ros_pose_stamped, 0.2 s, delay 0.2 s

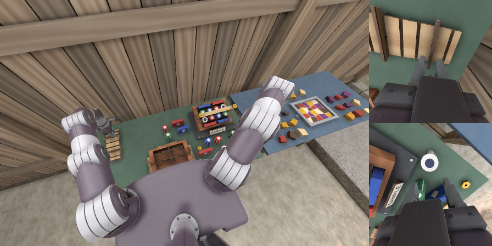R 312 -540 100, 0 0 -100, -72 -69 0, 57. L 567 322 65, -1 0 -100, 100 0 -1, 26. Base. Camera 8 -23 906, 50 -16 -85, -31 -95 0
right_pose: {position: {x: 0.3122, y: -0.5405, z: 0.0999}, orientation: {x: 0.919, y: -0.394, z: 0.001, w: 0.001}}
right_gripper: {position: 0.0574}
left_pose: {position: {x: 0.5673, y: 0.3224, z: 0.0652}, orientation: {x: -0.707, y: -0.707, z: 0.004, w: 0.001}}
left_gripper: {position: 0.0263}
base: {forward: 0.0000, left: 0.0000, turn_left: 0.000}

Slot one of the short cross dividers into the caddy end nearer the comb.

right_pose: {position: {x: 0.3123, y: -0.5404, z: 0.0999}, orientation: {x: 0.919, y: -0.394, z: 0.001, w: 0.001}}
left_pose: {position: {x: 0.5682, y: 0.3209, z: 0.0515}, orientation: {x: -0.707, y: -0.707, z: 0.004, w: 0.001}}
base: {forward: 0.0000, left: -0.0001, turn_left: 0.000}
